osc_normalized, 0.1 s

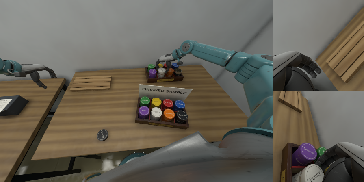R 582 -387 89, 3 -1 -100, 83 55 2, 48, tips 15 14 124, 21 78 125, 4 77 125. L 657 316 143, 0 0 -100, -92 38 0, 65, tips 15 -7 125, 22 -87 125, 4 -86 125. Base. Head -20 51. Camera 140 -26 516, 58 -22 -78, -35 -94 0

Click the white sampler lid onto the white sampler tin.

[-0.001, 0.000, -0.007, 0.000, 0.000, 0.000, 0.31, 0.000, 0.000, 0.000, 0.000, 0.000, 0.000, 0.000, 0.000, 0.000, 0.000, 0.000, 0.000, 0.000, 0.000, 0.000, -0.35, 0.000, 0.000, 0.000, 0.000, 0.000, 0.000, 0.000, 0.000, 0.000, 0.000, 0.000, 0.000, 0.000, 0.000]
